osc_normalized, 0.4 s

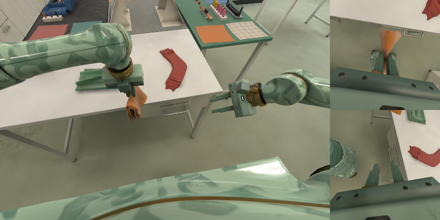R 358 -242 1000, 34 58 -74, 91 1 42, 30. L 443 56 1032, 14 0 -99, -6 -100 -1, 9. Base. Head -10 58. Camera 117 -13 1410, 52 -9 -85, -17 -98 0

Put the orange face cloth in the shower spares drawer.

[0.000, 0.000, 0.000, 0.000, 0.000, 0.000, 0.46, 0.000, 0.000, 0.000, 0.000, 0.000, 0.000, 0.92, -0.111, -0.223, 0.000, 0.000, 0.000]
